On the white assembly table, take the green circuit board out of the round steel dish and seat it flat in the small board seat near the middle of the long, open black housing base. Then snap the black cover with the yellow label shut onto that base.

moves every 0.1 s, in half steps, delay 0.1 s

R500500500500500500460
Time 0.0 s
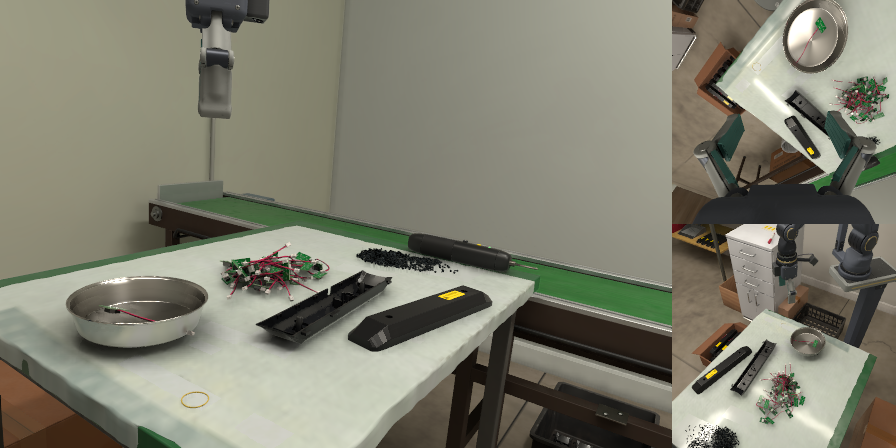C512 R471502374500600500474500597096e423393351

R496504502500502500460
R492508504500506500460
R482518507500512500500
R471532512500520500460
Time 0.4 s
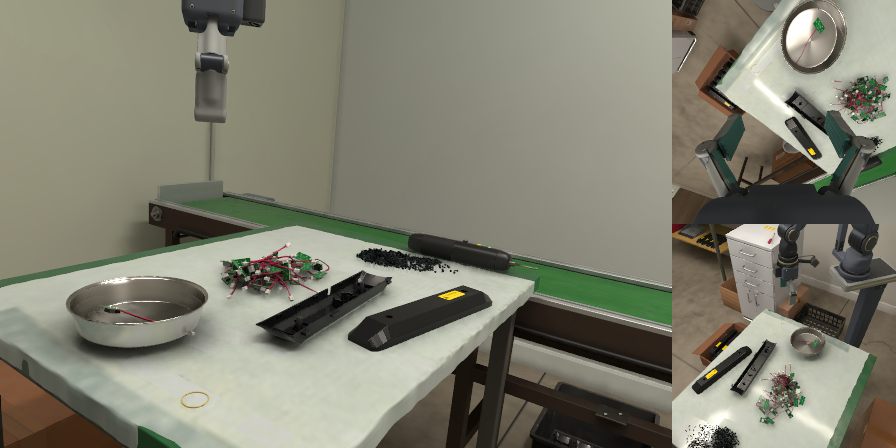C512 R470503375500600500477500597092e423393351

R461542518500526500460
R453548521500530500460
R451550521500532500460
R451550521500532500460
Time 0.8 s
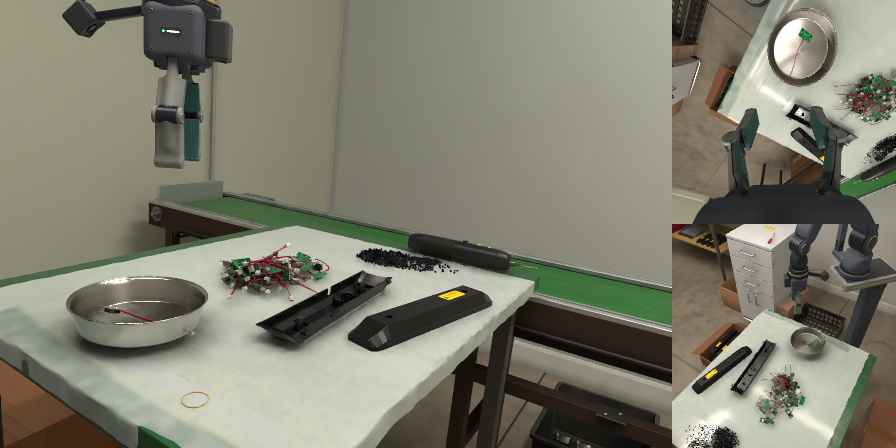C512 R460514379500600500501500600054e425395357

R451550521500532500464
R451550523500532500500
R451550521502532500500
R451550521502532500500
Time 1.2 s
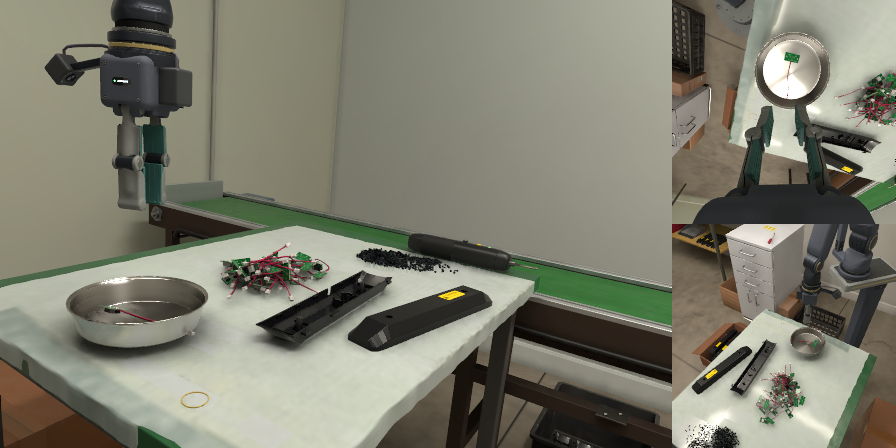C512 R450524384500600499522500597022e427398365

R453552521500532502500
R459554518500528502500
R469552514500520500500
R482550509502510500500
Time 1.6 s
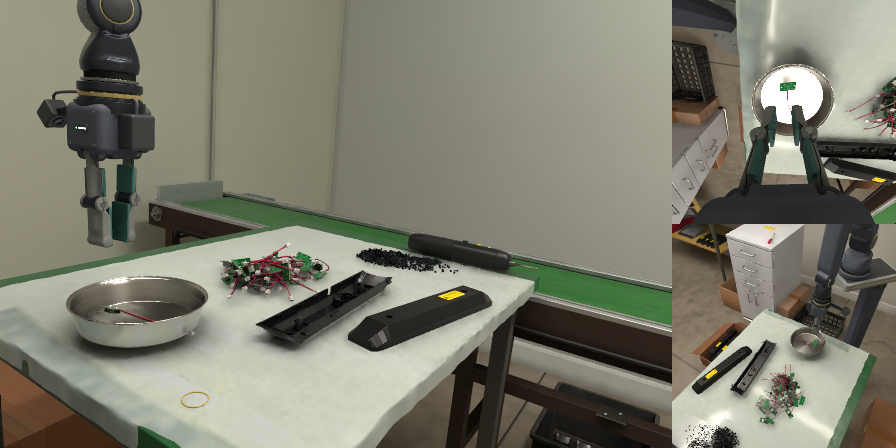C512 R441536388500600499544501590018e430405377

R494542504
R500528500
R502514500500500500500
R500504500
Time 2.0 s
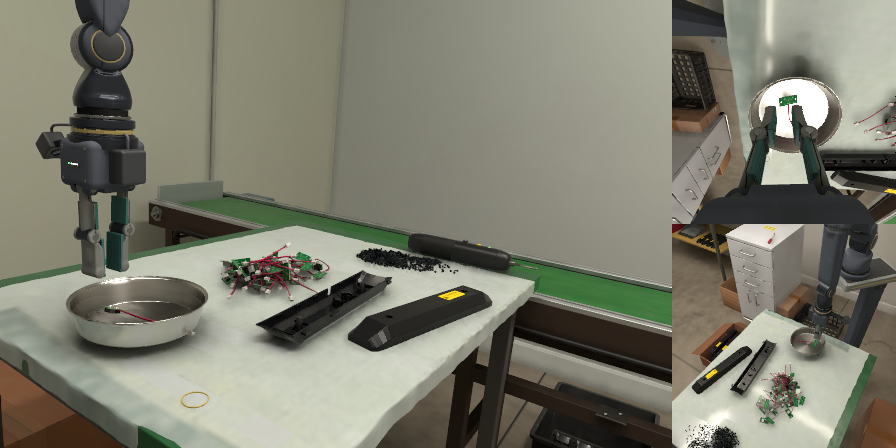C512 R439544388500600500546500589018e436413384

hold
hold
R500502500
R504508502
R506518506500502500500
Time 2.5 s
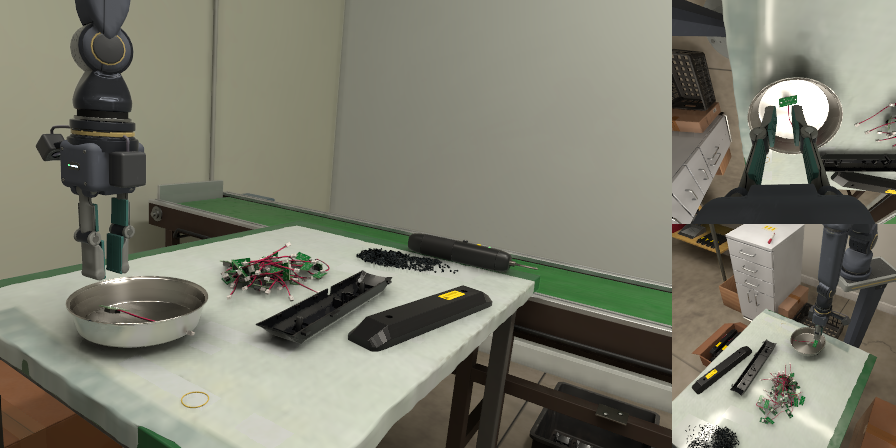C512 R439545388500600500546500589018e437414385

R506530508
R508538508500502500500
R504534504
R500528500
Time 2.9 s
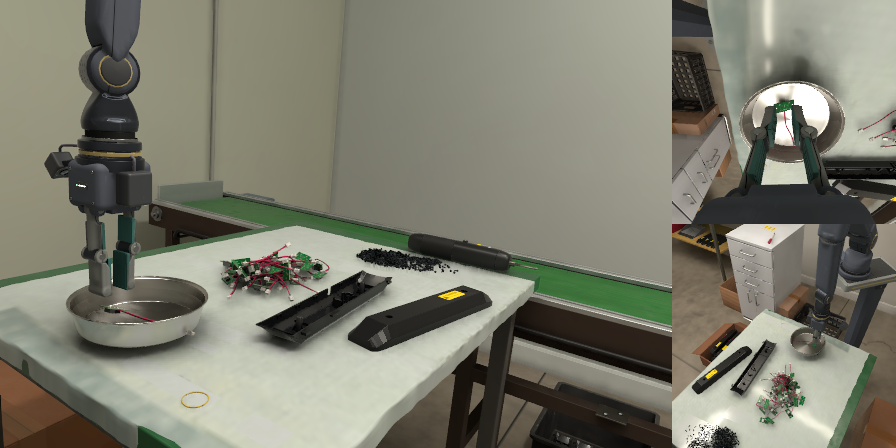C512 R441552390500600500547500588018e442421388

R500520498
R500514498
hold
R500502500500500500522
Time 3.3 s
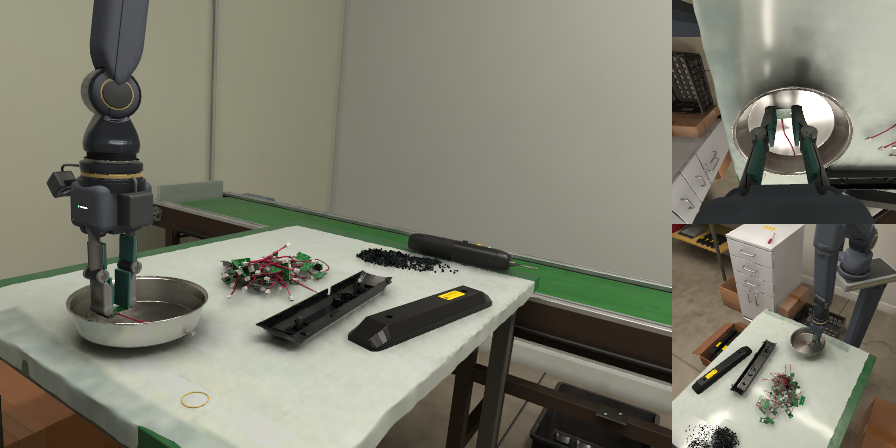C512 R441556389500600500547500588018e444424390

R500500500
R500496500
hold
hold
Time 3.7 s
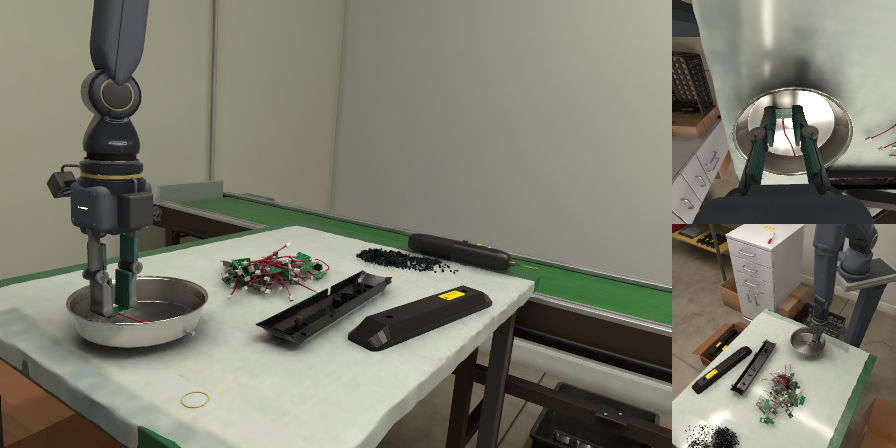C512 R441555389500600500547500588026e443424389

hold
hold
hold
R502502500500502500500
R502504500
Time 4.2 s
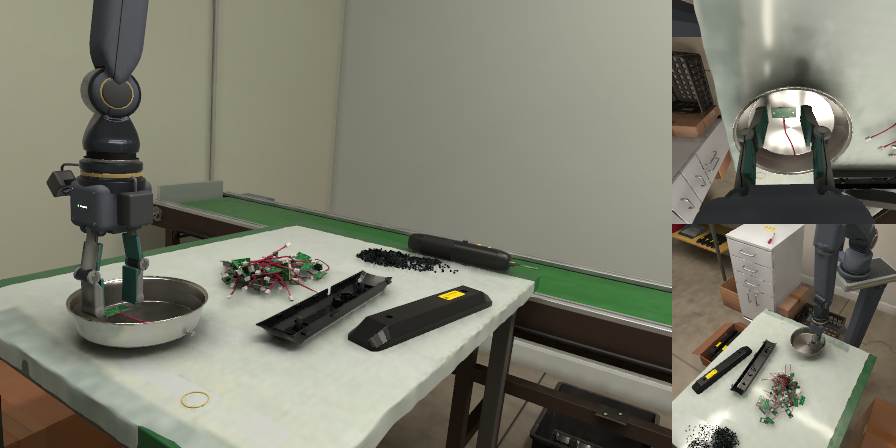C512 R441555389500600500548500588040e443424389

R500506500500502500500
R500508500
R500506498500502500500
hold
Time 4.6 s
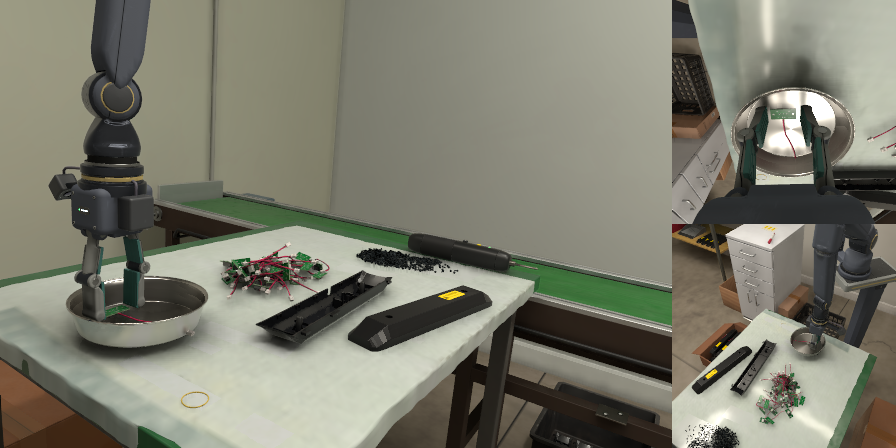C512 R441557389500600500549500587040e444425390

hold
R500498500500500500460
hold
hold
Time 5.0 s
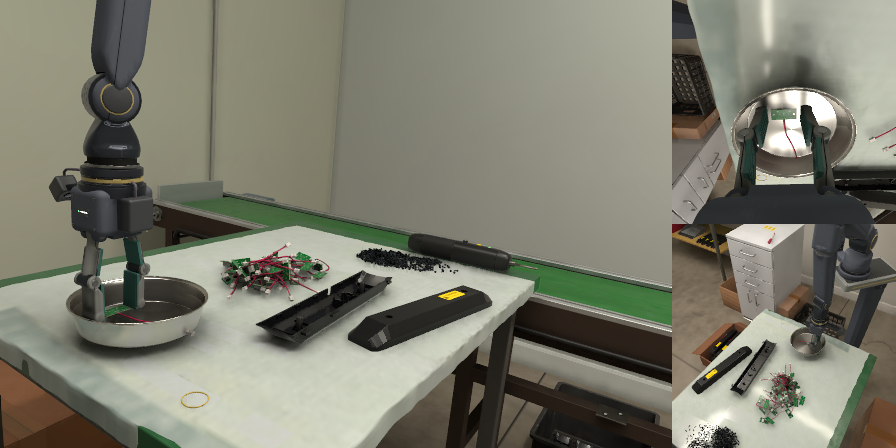C512 R441556389500600500549500587040e444425390

hold
hold
hold
hold
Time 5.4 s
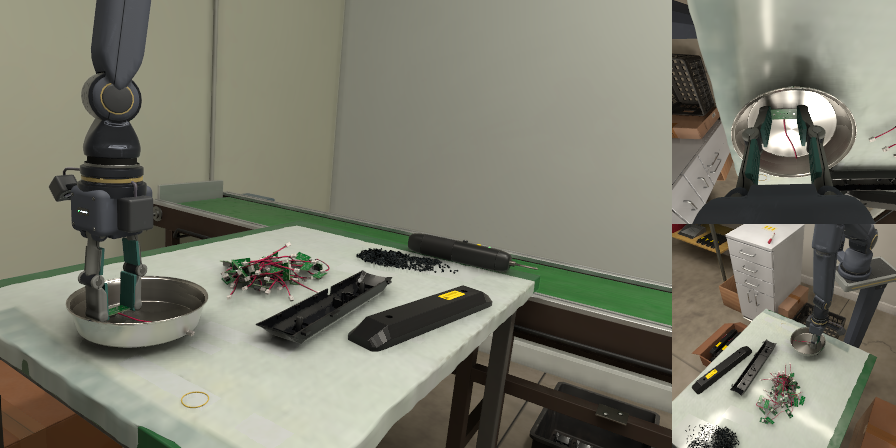C512 R441556389500600500549500587031e444425390

hold
hold
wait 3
R502492500500500502500
R506484498502500504500
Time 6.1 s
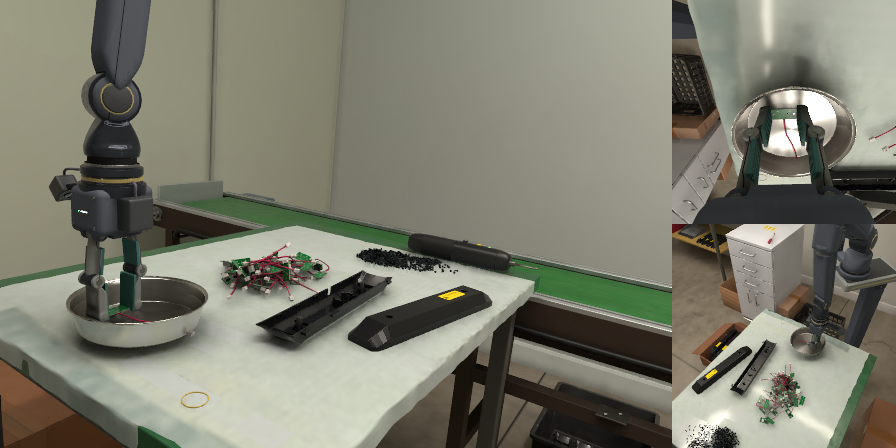C512 R441556389500600500549500587031e444424389

R510480497504500504500
R514480495504500504500
R516480495502500506500
R516482495502500506500
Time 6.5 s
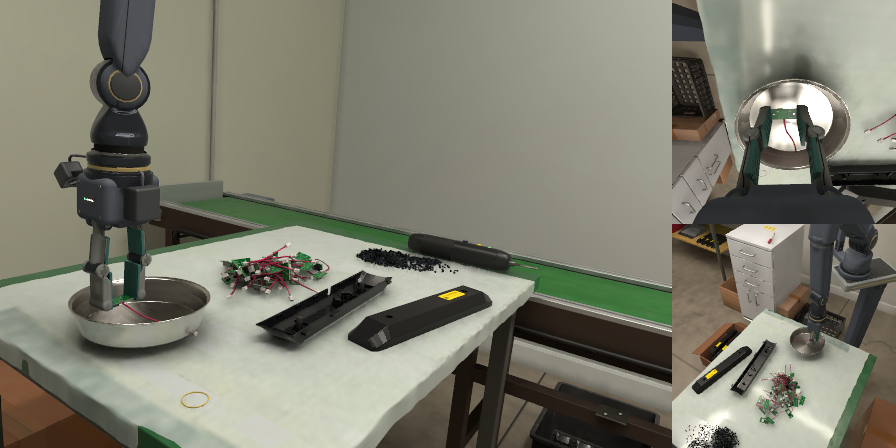C512 R443552389497600502549500587031e446421384

R516484495504500506500
R518484495504500506500
R516484495504500508500
R516484495504500508500
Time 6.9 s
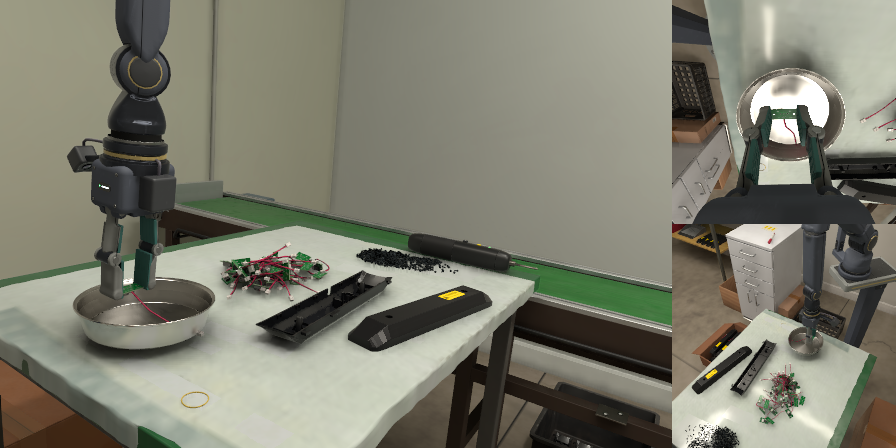C512 R447548387491599505549500587031e451417373

R518484495504500506500
R518484495504500506500
R516484495504500508500
R516484495504500508500
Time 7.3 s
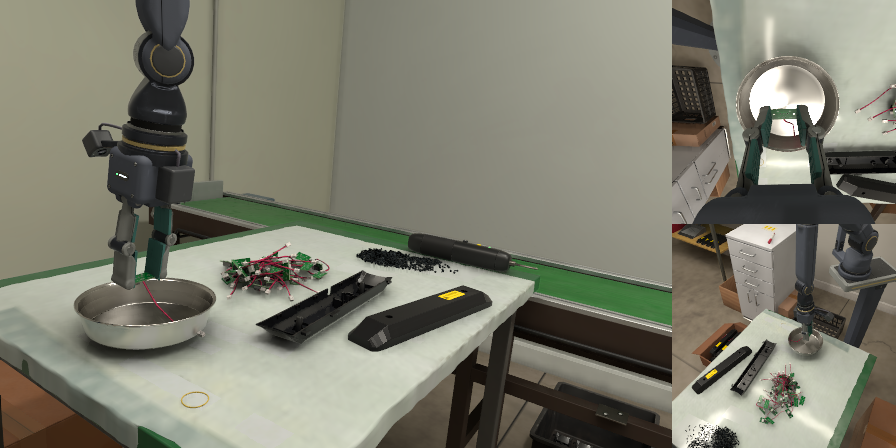C512 R450545386487599508549500587031e452415367

R516484495504500506500
R516484493502500506500
R516486495502500506500
R516486495504500506500
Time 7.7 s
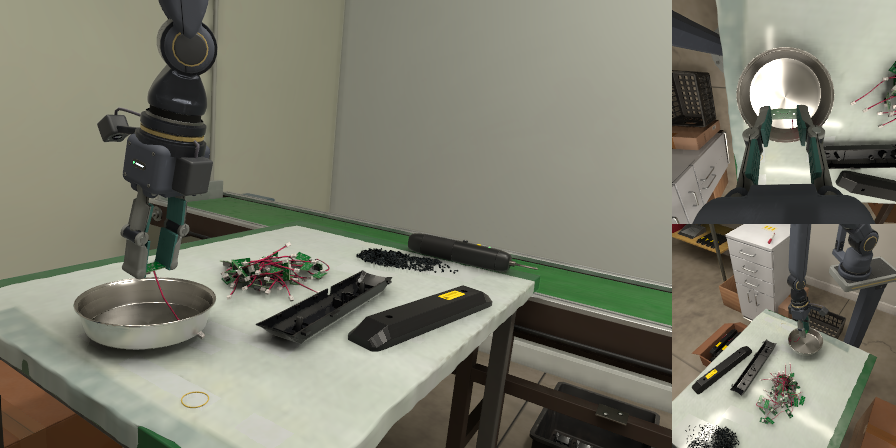C512 R454541385481598511549500587031e454414359

R514486495504500506500
R514486495
R514486495502500504500
R516486495502500506500
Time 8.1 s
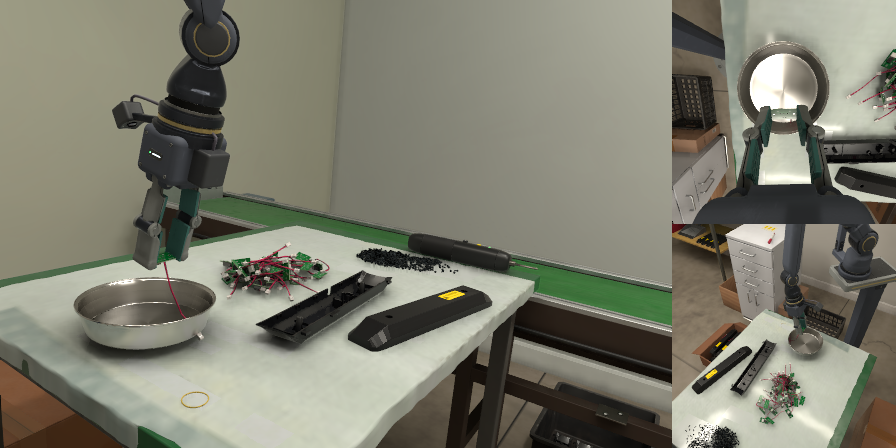C512 R457537384477597513549500587031e455413354

R516488495502500506500
R514488495502500504500
R514488495502500504500
R514488495502500504500
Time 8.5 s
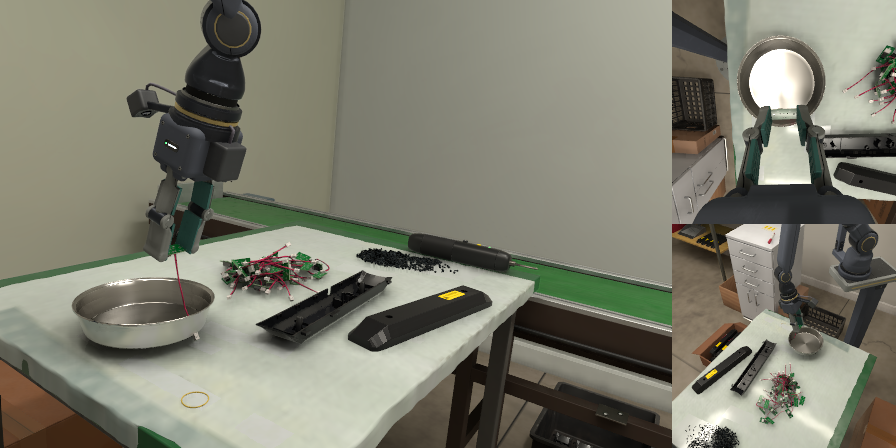C512 R460535383474595515549500587031e455413352

R514490497
R514492497502500502500
R512492495
R512492495502500502500
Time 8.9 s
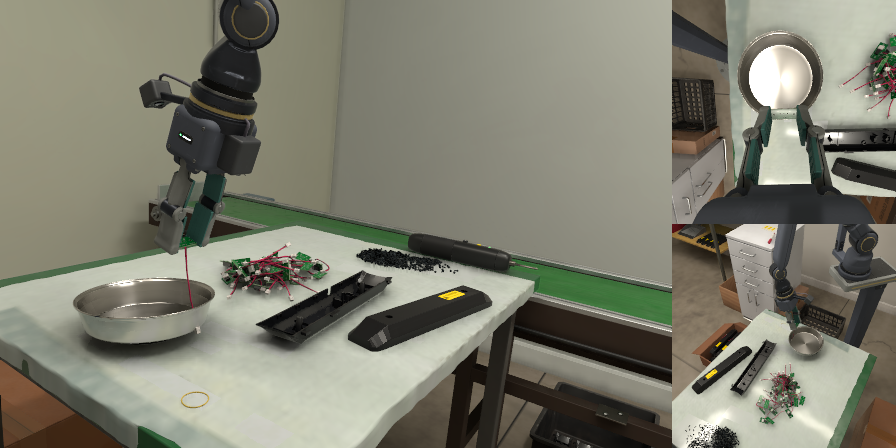C512 R464533382471594516549500587031e455412349

R512492495
R510492497
R508494500
hold
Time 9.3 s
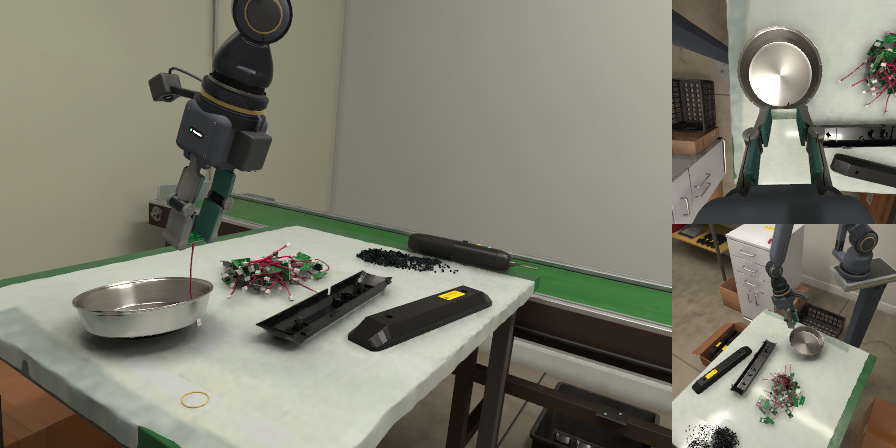C512 R466531381471594517549500587031e455412348

hold
hold
hold
R500498498500500502500
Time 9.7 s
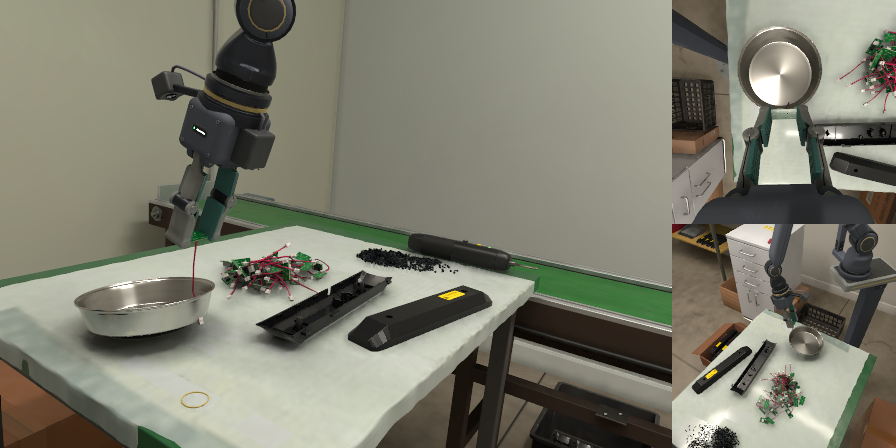C512 R466531381471594517549500587031e455412348

hold
R502498500
hold
hold
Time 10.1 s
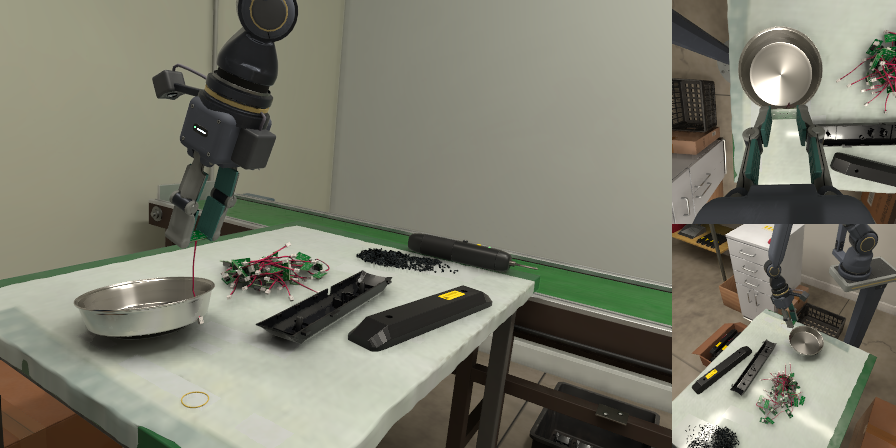C512 R466531381470594517549500587031e456412348

hold
hold
hold
R502498500
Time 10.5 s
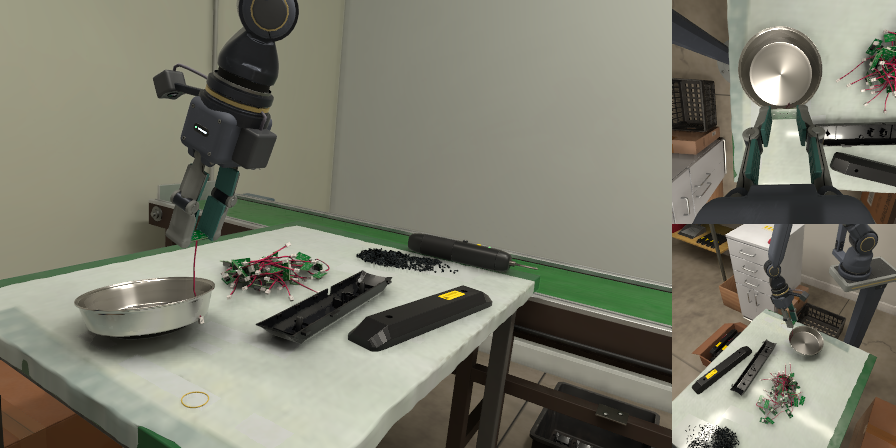C512 R466531381470594517549500587031e456412348

hold
hold
hold
hold
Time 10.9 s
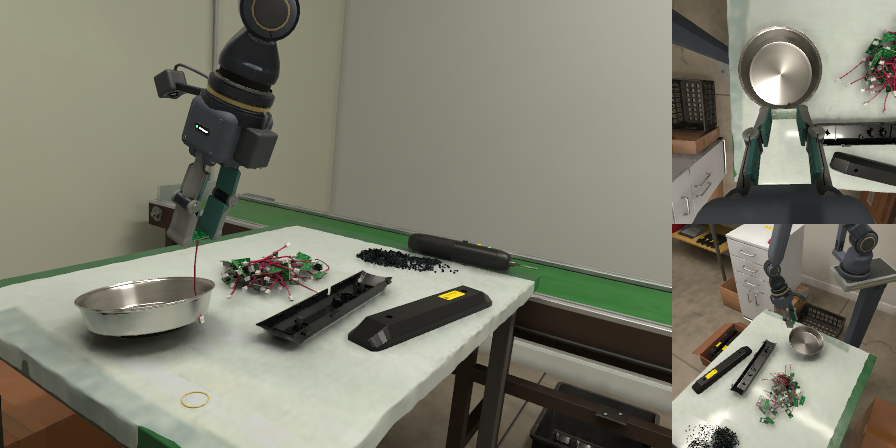C512 R467531381470594517549500587031e455412348

hold
R502498500
hold
hold
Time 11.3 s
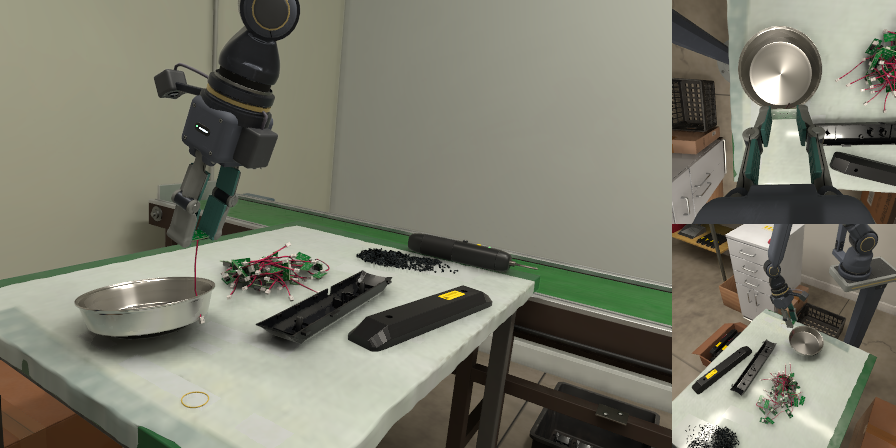C512 R467530381470594517549500587031e455412348

R500498498
hold
hold
hold
